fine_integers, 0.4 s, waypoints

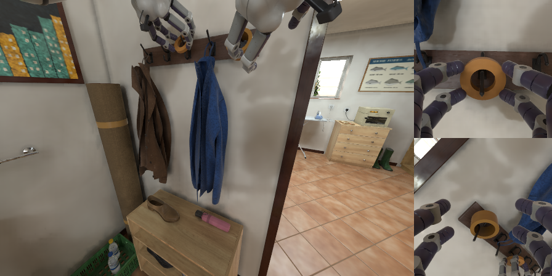R 632 -176 989, 94 -27 -22, 3 69 -72, 119, tips 30 -72 234, 29 73 234, -29 72 234, -29 -72 234. L 937 112 1062, 78 -43 -45, 48 88 0, 68, tips 30 46 234, 29 -47 234, -29 -46 233, -29 46 233. Camera 164 -1 853, 94 -1 -34, -1 -100 0
63191,-17557,98927,-5134,17971,-7910,11927,2975,-7226,23422,2948,7261,23414,-2948,7222,23448,-2948,-7238,23440,93688,11164,106245,5050,19868,-3176,6752,2975,4635,23369,2948,-4677,23361,-2948,-4580,23338,-2948,4575,23325

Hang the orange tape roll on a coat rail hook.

63201,-17569,98924,-5129,17973,-7915,11974,2974,-7244,23421,2948,7300,23415,-2948,7260,23449,-2948,-7227,23433,94496,10712,103835,4986,19329,-3298,5260,2950,3377,23058,2948,-2732,22929,-2948,-2904,22929,-2948,2996,23001
